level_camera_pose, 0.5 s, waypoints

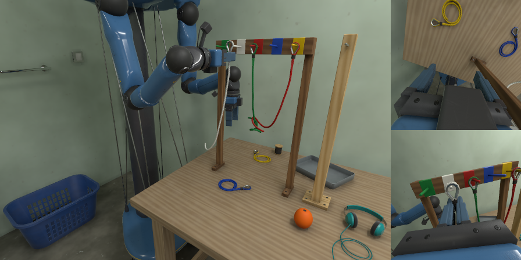R 119 33 810, 74 0 67, 67 0 -74, 10. L 178 344 1055, 3 100 -3, -43 -1 -90, 94. Base. Camera 547, 0 35 94, 100 1 0
R530508452574500567567500426010 L544586514503600497457499410094 B500500500

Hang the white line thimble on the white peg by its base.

R532508456574500567567499426000
